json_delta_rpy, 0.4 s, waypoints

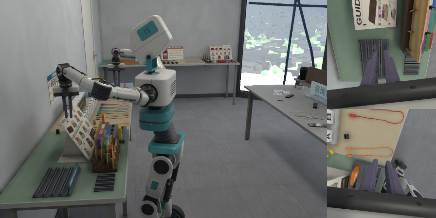R 451 -369 323, -1 0 -100, -91 -42 1, 19. L 450 372 322, 1 -1 -100, -90 -43 -1, 14. Base. Camera -407 1778 864, 21 -93 -31, -98 -22 0

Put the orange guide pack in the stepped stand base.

{"right": {"position": {"x": -1.3, "y": -0.8, "z": 0.3}, "rotation": {"roll": -0.2, "pitch": -0.3, "yaw": 0.2}}, "left": {"position": {"x": -0.6, "y": -0.5, "z": -0.3}, "rotation": {"roll": 0.1, "pitch": 0.1, "yaw": 0.0}}, "base": {"forward": 7.7, "left": 1.3, "turn_left": 10.3}}
